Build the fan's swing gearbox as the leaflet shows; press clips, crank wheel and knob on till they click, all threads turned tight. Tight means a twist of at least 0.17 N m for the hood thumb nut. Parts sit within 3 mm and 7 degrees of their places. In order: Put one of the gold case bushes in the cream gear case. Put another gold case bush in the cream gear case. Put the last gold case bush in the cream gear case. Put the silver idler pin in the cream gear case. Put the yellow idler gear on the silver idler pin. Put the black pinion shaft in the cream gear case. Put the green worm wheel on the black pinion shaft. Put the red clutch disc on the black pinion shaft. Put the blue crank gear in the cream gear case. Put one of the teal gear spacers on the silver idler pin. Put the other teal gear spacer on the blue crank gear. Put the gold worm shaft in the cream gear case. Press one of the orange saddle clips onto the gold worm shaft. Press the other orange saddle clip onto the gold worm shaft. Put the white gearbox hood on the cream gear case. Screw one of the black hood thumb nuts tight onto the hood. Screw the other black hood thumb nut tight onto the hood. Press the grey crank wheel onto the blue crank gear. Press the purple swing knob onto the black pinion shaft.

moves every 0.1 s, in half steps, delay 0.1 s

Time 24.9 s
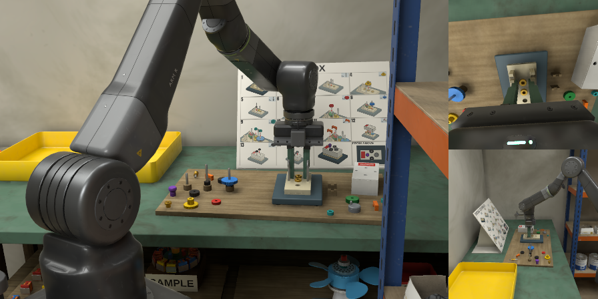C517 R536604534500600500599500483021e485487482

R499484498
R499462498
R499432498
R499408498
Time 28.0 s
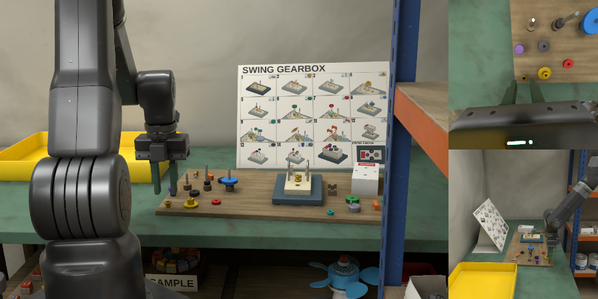C517 R460603514500600500599500488026e444467465

hold
R502514501
R504528501
R504530499
R502520499501498498500
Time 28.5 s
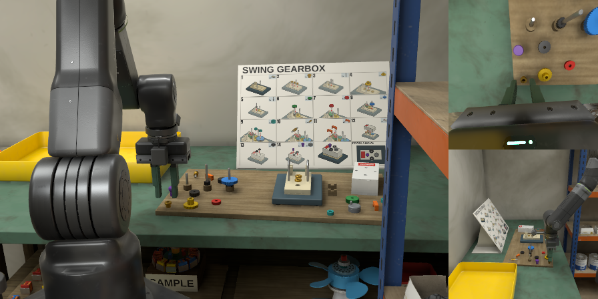C517 R460607515500600500599500488026e445469470

R501510498
R499502498500500500500
hold
R501498498500500500474
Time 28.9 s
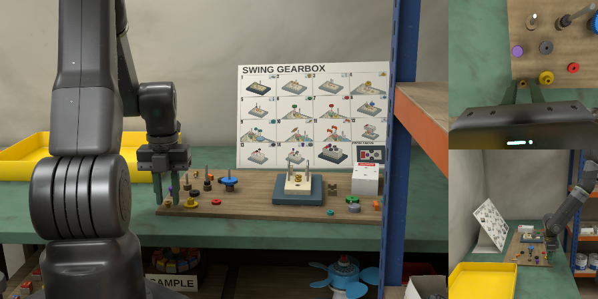C517 R460609514500600500599500489026e444470471

hold
hold
hold
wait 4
R509480499
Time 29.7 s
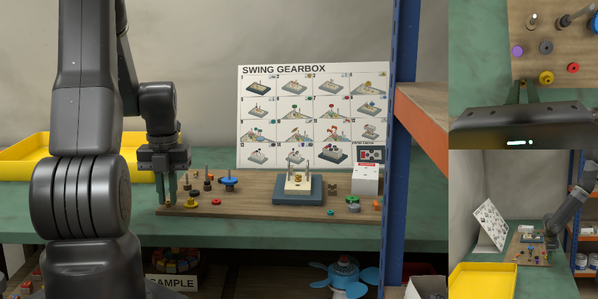C517 R460609514500600500599500489014e444470471

R521462500
R549462503501502498500
R577474507499502496500
R596484508498502493500
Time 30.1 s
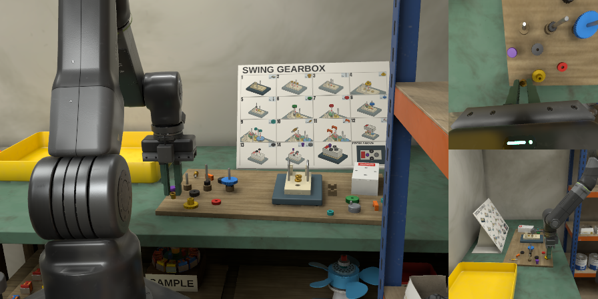C517 R468602515501600500599499488014e449467466

R604486509499502491500
R606486510500502492500
R604484509500502494500
R604486509498502493500
